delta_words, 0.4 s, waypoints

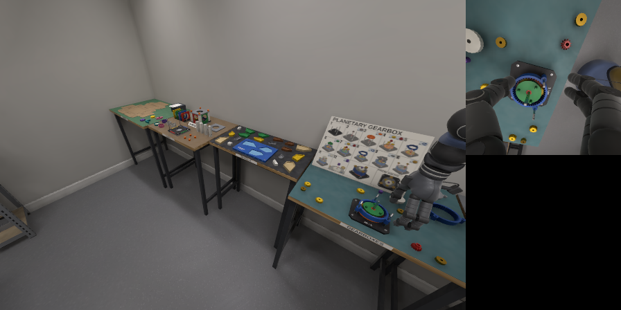R 609 517 392, -1 100 0, -44 -1 -90, 98, tips 0 -65 177, 15 56 178, -15 54 178. Base. Camera 615, 0 56 83, 100 1 0

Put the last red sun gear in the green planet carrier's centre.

R right 19 down 23 near 33 cw 6 close 33t500515500i500480485m500479483 B500500500
